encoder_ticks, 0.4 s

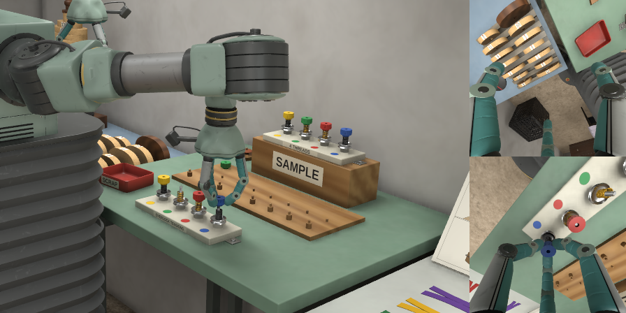R joints 114 66 -122 134 -117 91 -157, 345 -309 76, 0 0 -100, 96 27 0, 18, tips 0 -15 146, 14 9 146, -16 9 146. L joints 121 51 -95 120 -104 119 -60, 382 231 260, 0 0 -100, 0 -100 0, 142, tips 0 82 147, 71 -41 147, -71 -41 147. Torso joints 301. Base. Camera -494 -1268 559, 64 70 -30, 75 -66 4
3345,2804,658,3577,714,3083,256,18,0,-15,146,14,9,146,-16,9,146,3424,2625,965,3417,866,3399,1367,142,0,82,147,71,-41,147,-71,-41,147,301,0,0,2048

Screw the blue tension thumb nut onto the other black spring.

3337,2804,655,3575,708,3077,259,3,0,-2,138,-5,-1,135,4,-2,135,3424,2625,965,3417,866,3399,1367,142,0,82,147,71,-41,147,-71,-41,147,301,0,0,2048
